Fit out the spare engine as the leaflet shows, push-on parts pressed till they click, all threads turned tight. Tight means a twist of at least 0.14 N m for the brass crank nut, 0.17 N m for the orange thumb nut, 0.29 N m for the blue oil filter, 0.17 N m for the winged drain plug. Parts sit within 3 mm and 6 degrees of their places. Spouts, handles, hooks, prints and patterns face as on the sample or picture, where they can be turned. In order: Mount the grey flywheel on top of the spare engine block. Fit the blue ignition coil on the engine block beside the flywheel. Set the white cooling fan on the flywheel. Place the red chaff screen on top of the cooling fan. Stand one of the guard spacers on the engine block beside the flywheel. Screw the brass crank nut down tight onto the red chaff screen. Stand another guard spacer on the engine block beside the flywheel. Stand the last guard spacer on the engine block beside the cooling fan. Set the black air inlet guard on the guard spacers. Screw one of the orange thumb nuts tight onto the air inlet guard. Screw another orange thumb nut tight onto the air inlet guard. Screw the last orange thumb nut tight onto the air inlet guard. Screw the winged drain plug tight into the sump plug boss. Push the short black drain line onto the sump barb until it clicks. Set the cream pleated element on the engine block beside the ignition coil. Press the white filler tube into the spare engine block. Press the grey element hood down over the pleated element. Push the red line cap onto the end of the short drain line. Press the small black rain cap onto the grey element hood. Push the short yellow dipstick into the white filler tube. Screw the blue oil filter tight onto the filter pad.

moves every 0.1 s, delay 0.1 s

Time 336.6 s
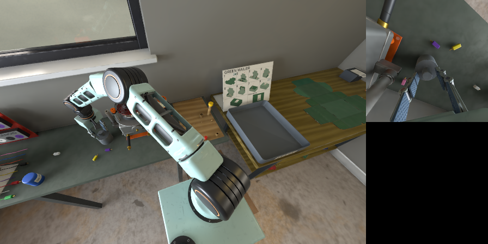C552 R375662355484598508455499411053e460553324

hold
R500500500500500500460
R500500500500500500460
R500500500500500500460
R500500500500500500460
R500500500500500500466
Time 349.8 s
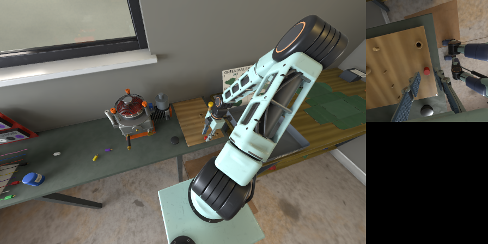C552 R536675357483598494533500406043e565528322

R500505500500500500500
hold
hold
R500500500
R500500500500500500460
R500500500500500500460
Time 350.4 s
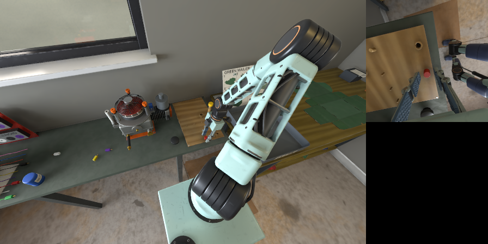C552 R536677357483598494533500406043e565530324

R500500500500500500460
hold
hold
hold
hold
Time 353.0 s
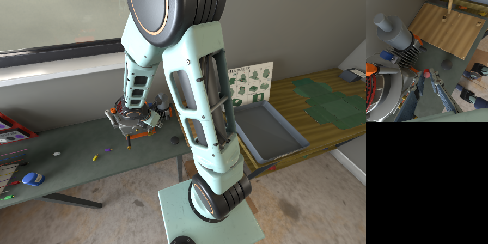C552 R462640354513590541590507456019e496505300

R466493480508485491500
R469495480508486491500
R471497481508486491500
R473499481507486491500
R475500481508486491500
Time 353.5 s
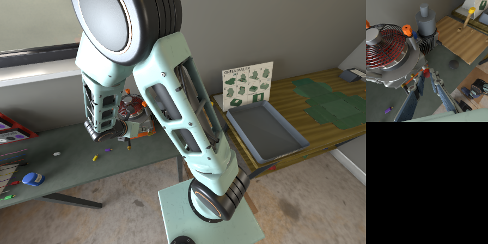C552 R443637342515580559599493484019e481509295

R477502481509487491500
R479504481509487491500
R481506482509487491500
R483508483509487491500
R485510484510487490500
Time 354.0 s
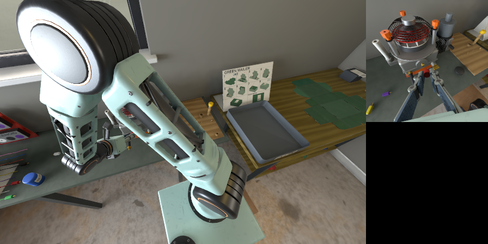C552 R432638333511568573598478505019e468516291

R488512484510487490500
R489513484511488491500
R491516484511488491500
R493518485511489491500e470534484
R496520487512489492500e471537483
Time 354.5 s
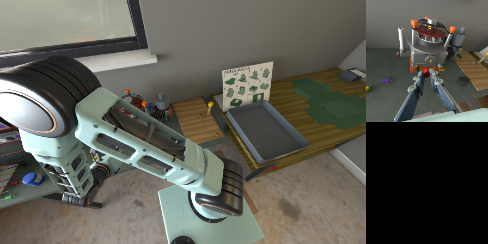C552 R425645324503550586589458521019e452529283

R498522488512489492500
R501524488513490492500
R503527489513490491500
R505529490514491492500
R506528492513492493500
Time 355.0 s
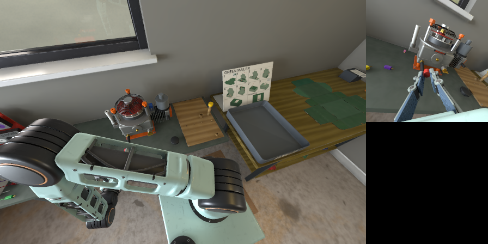C552 R425660317491526596574437524019e435559268

R503523501510493494500
R500517509507495496500
R498509511503497498500
R498503510
R499500506500500500500
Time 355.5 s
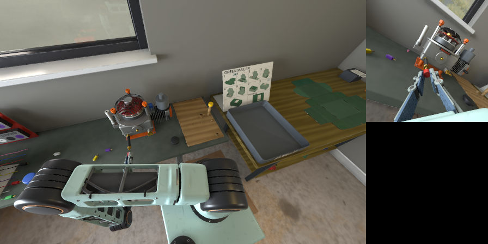C552 R426669319483513598567429521019e432573264

hold
R500500500
hold
hold
R499500502
R499500504
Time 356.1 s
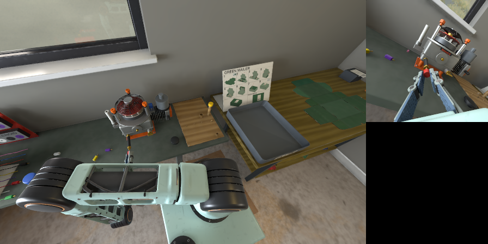C552 R425669321483513598567429521019e432573265

R498500506
R498500506
R498500506
R499499506
R499499505
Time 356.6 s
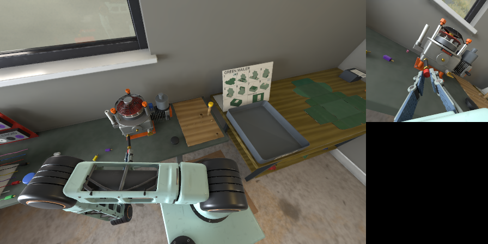C552 R425669323483513598567429521019e432573266

R498500505
R499500504
hold
hold
hold
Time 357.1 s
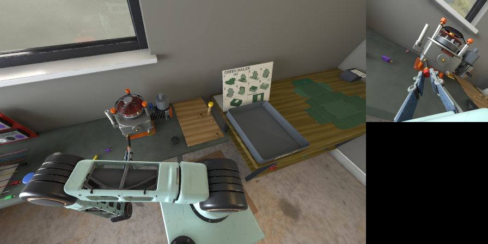C552 R424669325483513598567429521019e432573267

R499499503
R498499505
R498499507
R497499509
R497499511
R496499513
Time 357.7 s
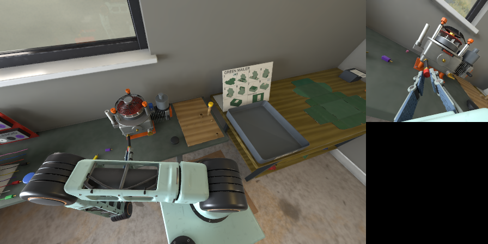C552 R424669326483513598567429521019e432573268

R495499515
R494499517
R494499520
R493499522
R499501502500500500500
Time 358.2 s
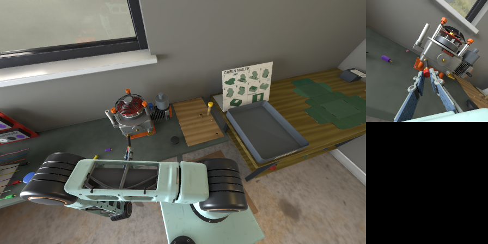C552 R424669327484513598567428521019e432573269

R499500502
hold
hold
hold
hold
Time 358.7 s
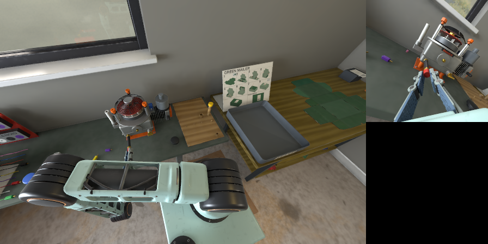C552 R424669326484513598567428521019e432572267

R500499502
R500499500
hold
hold
R500499500500500501515
hold
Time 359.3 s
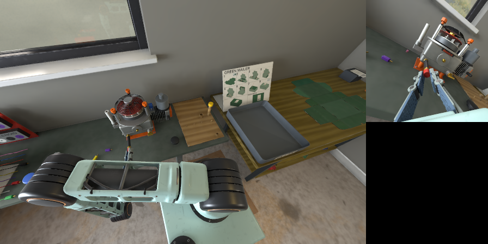C552 R424669325484514598567429521019e432572267

hold
hold
hold
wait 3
R500500499
hold
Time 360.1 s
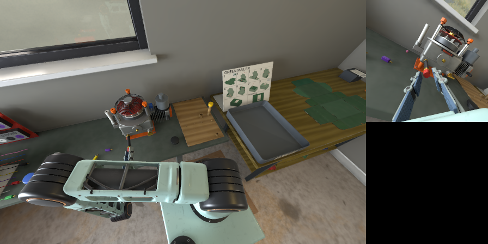C552 R424669325483513598567429521034e432572267

hold
hold
R502500494
R505500488
R509500486496503500500
R513499488491507500500
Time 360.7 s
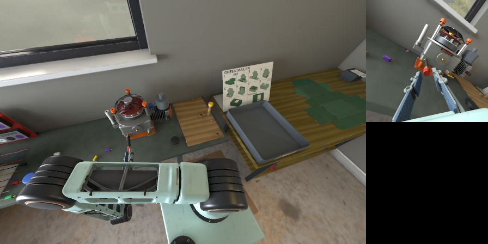C552 R426669322484514598567429521034e432571265

R516498493487511501500
R516498498486512502500
R516497501486513502500
R516497501486513502540
R515497501486513503540
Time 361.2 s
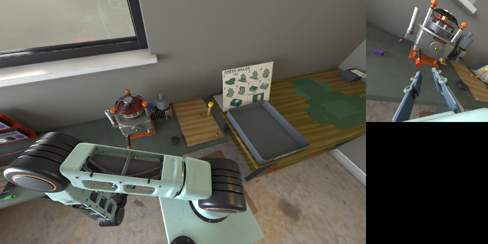C552 R433668319501535594573436523034e436558274

R516496502487514503540
R516495503488515503500
R516495502488515504500
R515495502489514504500
R515495503489515505500
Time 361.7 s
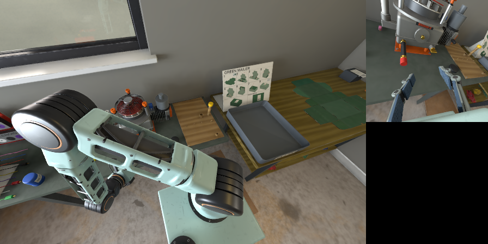C552 R442665320520557580582446517076e444543287

R515495503490516505500e523479528
R515494504491516505500e523482525
R515494505491516505500
R515493505491516505500
R515493505492516505500
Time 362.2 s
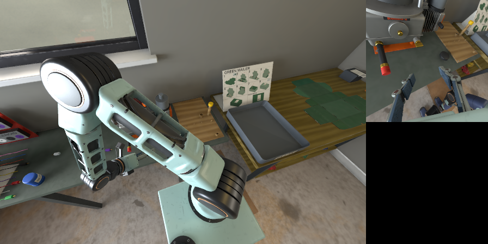C552 R450662322535573559590456501076e457532300

R515493506493517506500
R515493506494517506500
R516492507494517506500
R516492508494517506500
R516492510495517506500
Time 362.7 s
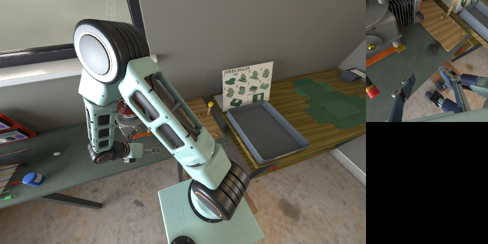C552 R458658325541583537591465478076e471523309

R515492511496517507500
R516492512496517507500
R518492513496517508500
R518493515497516509500
R519495518497516510500
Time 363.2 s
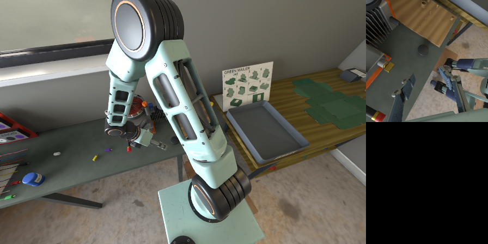C552 R467654331538591517584474452076e487515313

R520497520497515510500
R523501524498512512500
R524506527498509515500
R525514528497505516500
R523521527497501516500
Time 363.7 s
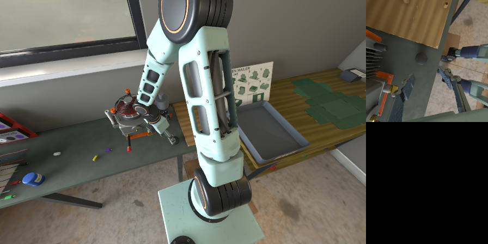C552 R478653343518598504573489433076e506511316

R516526520499499512500
R511526513500498508500
R505521505
R502513501
R499506500
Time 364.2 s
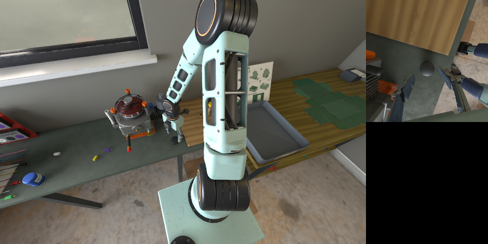C552 R486666352499600501574501433076e519518327

hold
R500500500500500500500
hold
hold
R500505500
R499512500499500499500
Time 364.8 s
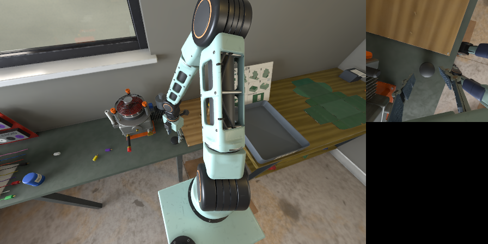C552 R486668352499600501575502433076e517519328

R499519500
R500522501499500500500
R500517500
R500511500
R499505500
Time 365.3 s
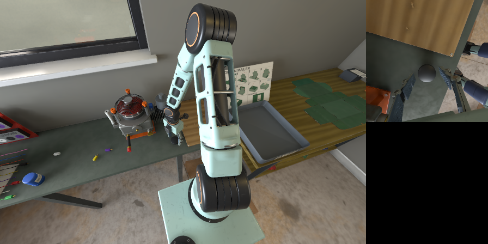C552 R486676352499600499575500433076e514525334

hold
hold
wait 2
R500500500500500500460
R500500500500500500460
R500500500500500500460
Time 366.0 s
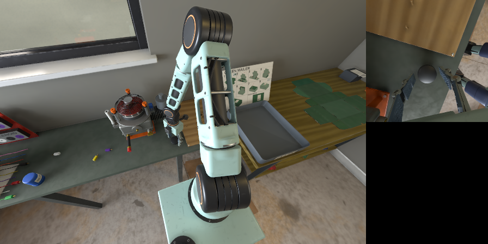C552 R486678352499600500575500433076e513526334

R500500500500500500460
R500500500500500500460
R500500500500500500490
R500500500500500500490
R500500500500500500490
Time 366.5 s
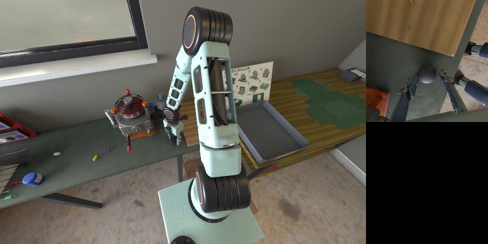C552 R486678352499600500575500433054e513526334

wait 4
R500494500
R500486500500501500500
R500474500500504500500
R500462500500507500500
R500453500500511500500
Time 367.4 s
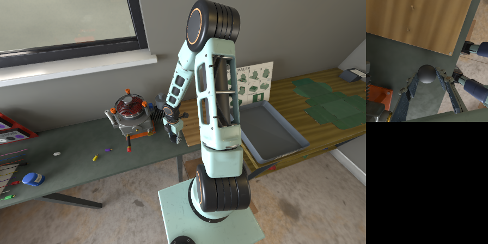C552 R486669352500600500572500430054e518518327

R500449500499514500500
R500446500499516500500
R499445500499516500500
R499446499499516500500
R499447501499516500500
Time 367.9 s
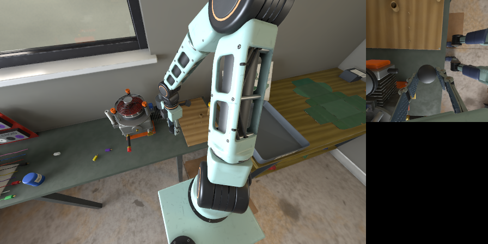C552 R485641352500600500551500414054e524503306

R497452507499517500500
R494459513499518501500
R490470523500518500500
R487481530500519500500
R485487534500519500500
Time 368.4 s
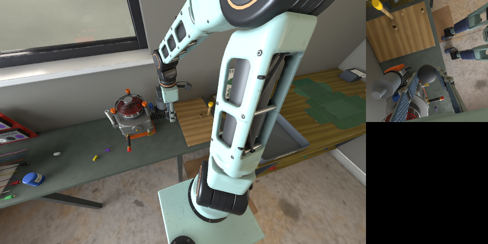C552 R483620358500600500524500403054e523500297

R485488535500519500500
R485488534501519500500
R485488534501519500500
R485488533501518500500
R486488532501517500500
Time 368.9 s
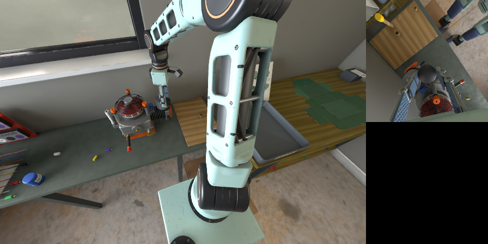C552 R475613376500600500487500401054e520506310

R486488532501517500500
R486490530501517501500
R489499524500514501500
R493508518500510500500
R496511510501505500500e499508510
